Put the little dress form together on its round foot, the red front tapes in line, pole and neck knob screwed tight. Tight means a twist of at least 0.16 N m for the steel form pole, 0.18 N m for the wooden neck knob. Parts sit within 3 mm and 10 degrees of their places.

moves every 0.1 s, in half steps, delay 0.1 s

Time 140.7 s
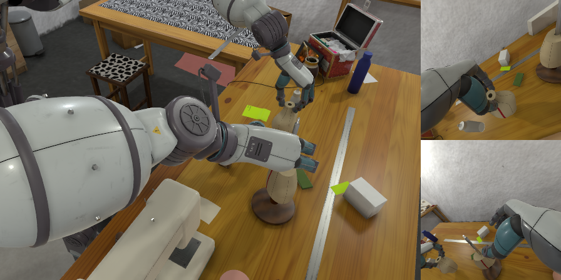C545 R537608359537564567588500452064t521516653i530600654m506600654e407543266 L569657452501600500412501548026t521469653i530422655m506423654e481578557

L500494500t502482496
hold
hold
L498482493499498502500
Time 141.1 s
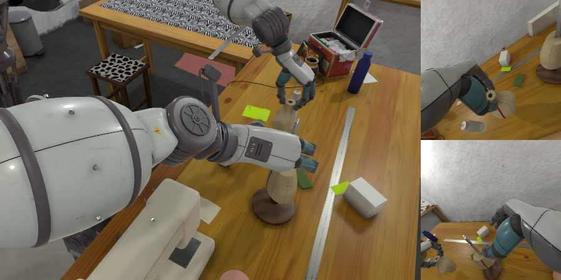C545 R537608359537564567588500452064t521516653i530600654m506600654e407543266 L569656452500600500412500548026t521469653i530422655m506423654e481578557

L498462485
L498432470497496503500e513474491
L496414462495492505500e518466486
L494400455496490505500e520464481
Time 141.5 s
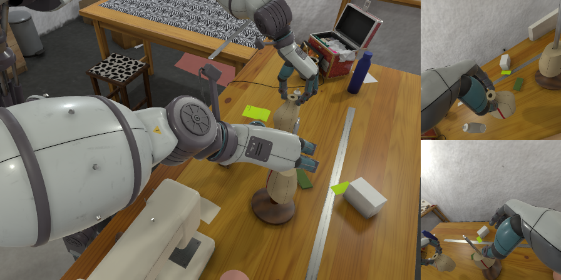C545 R537608359537564567588500452064t521516653i530600654m506600654e407543266 L568644446498600497410500544026t521469653i530422655m506424654e483573556

L492398452496492507500e523464475
L494394446496492507500e525462470
L492400446496490507500e528464464
L492398440496488505500e533460457
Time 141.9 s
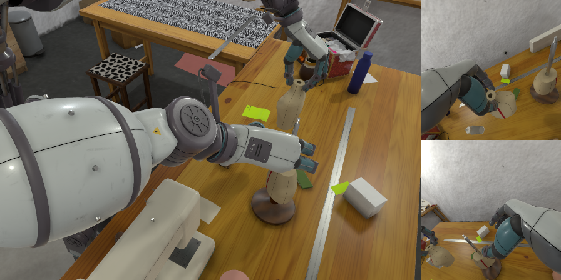C545 R537608359537564567588500452064t521516653i530600654m506600654e407543266 L567622435494600494408497538026t521469653i530422655m506424654e488566550

L487404434498486506500e535460449
L485406427500484506500e537458442
L485398425501484504500e536452435
L482406429501482502500e536450431
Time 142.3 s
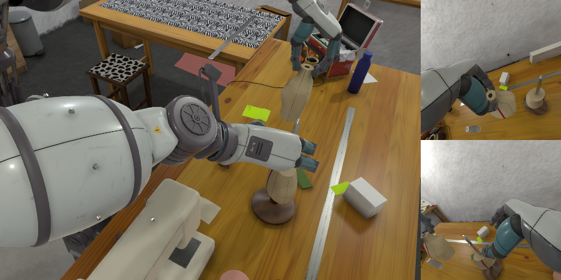C545 R537608359537564567588500452064t521516653i530600654m506600654e407543266 L564602421491599492404493528026t521469653i530422655m506424654e496557538

L482406431501480502500e532446430
L479402432504480501500e529442425
L477404432504480499500e526440420
L474410429505476495500e523436415
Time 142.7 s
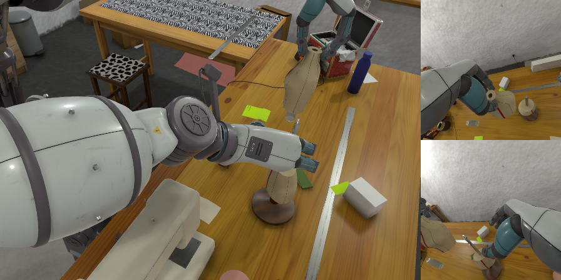C545 R537608359537564567588500452064t521516653i530600654m506600654e407543266 L560582406491599492401492513026t521469653i530422655m506424654e502545523

L473418426508472494500e520434406
L470438421509468490500e517442399
L469464423508468488500e513452400
L477500442507474489500
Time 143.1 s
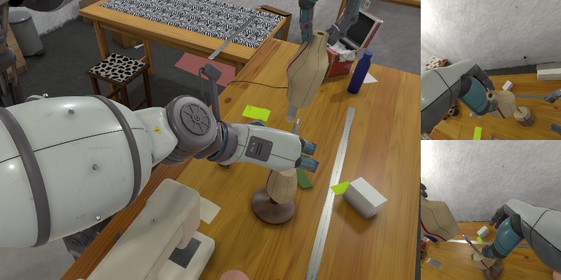C545 R537608359537564567588501452064t521516653i530600654m506600654e407543266 L554569391499600496400498491026t521469653i530422655m506424654e505534503

L487520465505484491500
L495526488503492497500
L500522500
L501510502500500500500
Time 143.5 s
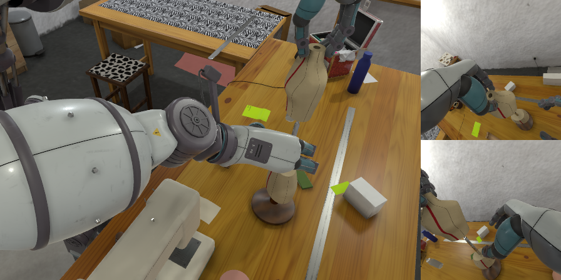C545 R537608359537564567588500452064t521516653i530600654m506600654e407543266 L553574386503600498402502483026t521469653i530422655m506424654e506534496

hold
hold
hold
hold
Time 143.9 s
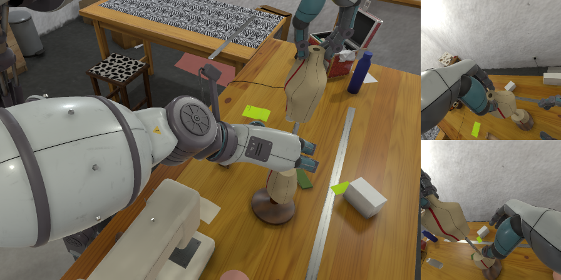C545 R537608359537564567588500452064t521516653i530600654m506600654e407543266 L553574386503600498402502483026t521469653i530422655m506424654e506534497

L502502501t503482496i500514496m500504499
L502504501
L504508499498498499500
L505510497498496501500
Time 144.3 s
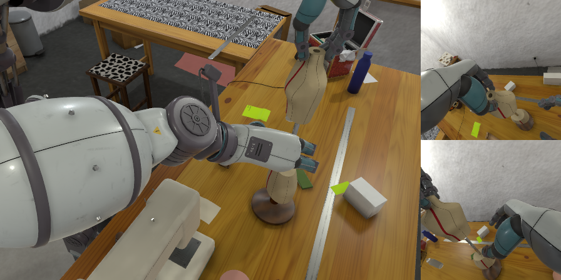C545 R537608359537564567588500452064t521516653i530600654m506600654e407543266 L553575386503600498402502482026t521469653i530422655m506424655e507535496

L505514497
L503516497500498500500
L502522501
L502530501
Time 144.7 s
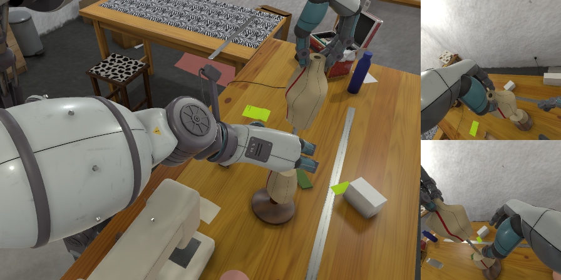C545 R537608359537564567588500452064t521516653i530600654m506600654e407543266 L554579386503600497402502481026t522469653i530422655m506424655e507537496

L499542502e501516504
L500554500e503520505
L500576500e505534504
L502612501t501482496i499513496m500504498e510556503
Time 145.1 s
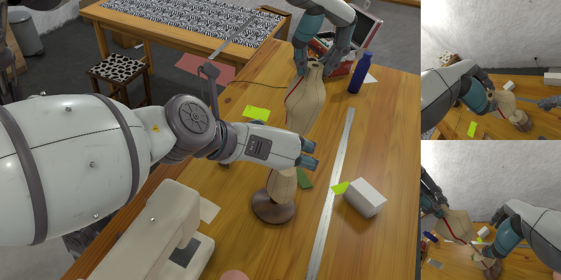C545 R536607359537564567588500452064t521516653i530600654m506600654e407543266 L554584386504600496402503481026t522470653i530422655m505424654e507538496

L504628501e509562505
L506652502e512570503
L507666504e512576501
R516504496 L519490499500500500500e498490499
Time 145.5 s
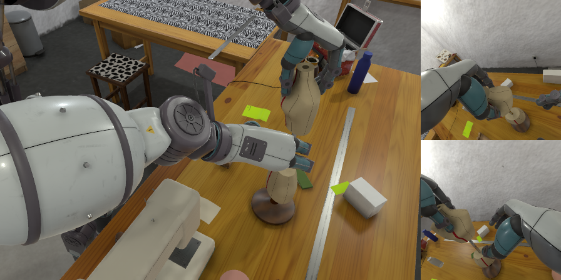C545 R534609359536564567588501452064t521516653i530600654m506600654e408544267 L552602386503600496402502481060t520494654i530415656m504414655e508549497

hold
hold
R501466498 L505406495498500491500e490450499
hold
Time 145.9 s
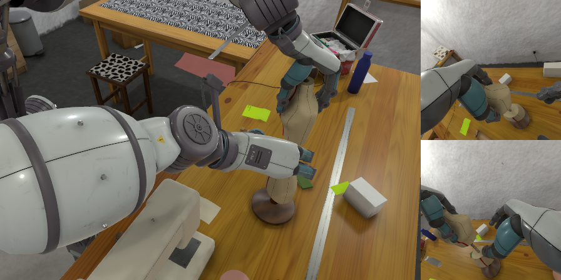C545 R537612359536565567588502452064t521516653i530600654m506600654e409545266 L554606386499600497402499481062t518495654i530413657m504411657e509551497

L501422496
hold
hold
R509502498
